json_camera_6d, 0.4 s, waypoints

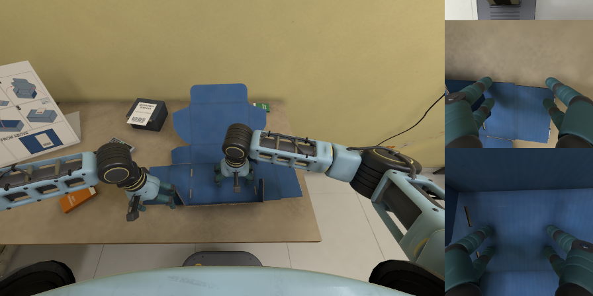R 37 107 634, 0 56 83, -100 2 -2, 78, tips 19 -47 131, 19 47 131, -19 47 131, -19 -46 131. L -197 163 568, 14 60 79, -99 11 9, 77, tips 19 47 131, 19 -47 131, -19 -47 131, -19 47 131. Base. Head 0 56. Camera 601, 0 -56 -83
{"right": {"position": [0.037, 0.107, 0.634], "rotation": [0.032, 0.831, -0.556, -0.999, 0.025, -0.020], "gripper": 0.078, "thumb": [0.019, -0.047, 0.131], "index": [0.019, 0.047, 0.131], "middle": [-0.019, 0.047, 0.131], "ring": [-0.019, -0.046, 0.131]}, "left": {"position": [-0.197, 0.163, 0.568], "rotation": [0.036, 0.795, -0.606, -0.989, 0.114, 0.090], "gripper": 0.077, "thumb": [0.019, 0.047, 0.131], "index": [0.019, -0.047, 0.131], "middle": [-0.019, -0.047, 0.131], "ring": [-0.019, 0.047, 0.131]}, "base": [0.000, 0.000, 0.000], "head": [-0.002, 0.976]}

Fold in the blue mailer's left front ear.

{"right": {"position": [0.038, 0.113, 0.641], "rotation": [0.020, 0.829, -0.559, -1.000, 0.014, -0.014], "gripper": 0.078, "thumb": [0.019, -0.047, 0.131], "index": [0.019, 0.047, 0.131], "middle": [-0.019, 0.047, 0.131], "ring": [-0.019, -0.047, 0.131]}, "left": {"position": [-0.140, 0.120, 0.606], "rotation": [0.019, 0.779, -0.627, -0.988, 0.111, 0.108], "gripper": 0.077, "thumb": [0.019, 0.047, 0.131], "index": [0.019, -0.047, 0.130], "middle": [-0.019, -0.047, 0.130], "ring": [-0.019, 0.047, 0.131]}, "base": [0.000, 0.000, 0.000], "head": [-0.003, 0.976]}
